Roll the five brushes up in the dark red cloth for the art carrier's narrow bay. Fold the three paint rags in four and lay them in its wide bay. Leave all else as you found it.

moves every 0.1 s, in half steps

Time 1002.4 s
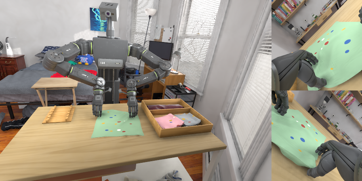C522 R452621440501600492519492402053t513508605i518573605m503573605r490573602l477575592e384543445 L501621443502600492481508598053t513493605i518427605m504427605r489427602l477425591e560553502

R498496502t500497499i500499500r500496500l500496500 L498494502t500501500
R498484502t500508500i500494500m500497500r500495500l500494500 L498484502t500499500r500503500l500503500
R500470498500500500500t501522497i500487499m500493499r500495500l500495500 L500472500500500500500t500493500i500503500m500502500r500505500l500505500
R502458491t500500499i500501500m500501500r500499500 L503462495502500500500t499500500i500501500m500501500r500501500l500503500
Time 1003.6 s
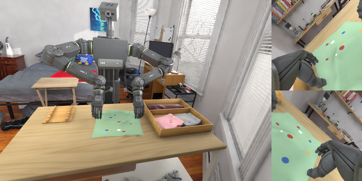C522 R456614422501600497516497401051t513507605i518572605m503571605r490572602l477574592e385535443 L510614431500600497484503599051t513493605i518429605m504429605r489428602l477426591e562546501

R503534485 L508530488
R501534494 L503532495e490512492
R500526498500500500500 L502524500
hold
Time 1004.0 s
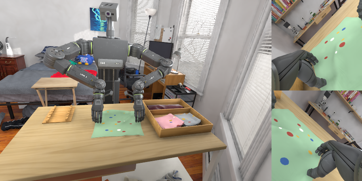C522 R457620421501600498516497401051t513507605i518572605m503571605r490572602l477574592e386539443 L511619429500600498484503599051t513493605i518429605m504429605r489428602l477426591e561547501

hold
L498502502
L498500502
hold
R498502502 L498500502
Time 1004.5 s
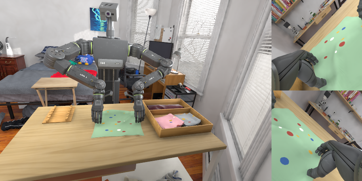C522 R457620421501600498516497401051t513507605i518572605m503571605r490572602l477574592e386539443 L511620430500600497484503599051t513493605i518429605m504429605r489428602l477426591e561548500

R498506502 L498504502
R498510502 L498508502
R500512502 L500510502
R500512502 L500508502
